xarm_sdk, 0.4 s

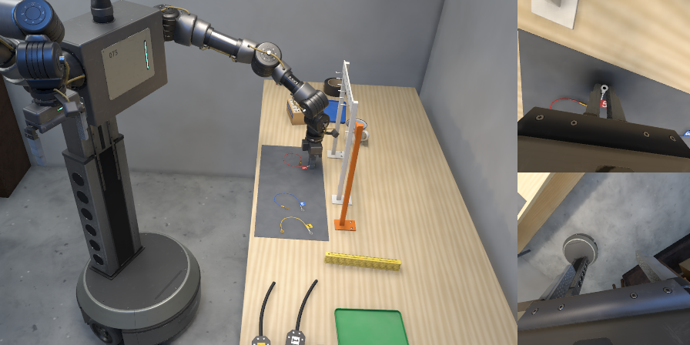R 363 -471 524, 0 0 -100, 0 -100 0, 110. L 621 415 14, 0 0 -100, 56 -83 0, 12. Base. Camera 1167 -1037 1157, -37 70 -61, 87 50 3
right.set_servo_cartesian([362.8, -470.7, 523.6, -180.0, 0.0, 0.0])
right.set_gripper_position(850)
left.set_servo_cartesian([621.5, 414.6, 14.0, 180.0, 0.0, 34.1])
left.set_gripper_position(91)
base.move(0.0, 0.0, 0.0)

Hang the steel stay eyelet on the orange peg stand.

right.set_servo_cartesian([363.1, -470.4, 523.5, -180.0, 0.0, 0.0])
left.set_servo_cartesian([618.8, 412.5, 21.8, 179.9, 0.1, 34.1])
left.set_gripper_position(68)
base.move(-0.2, 0.0, 0.0)
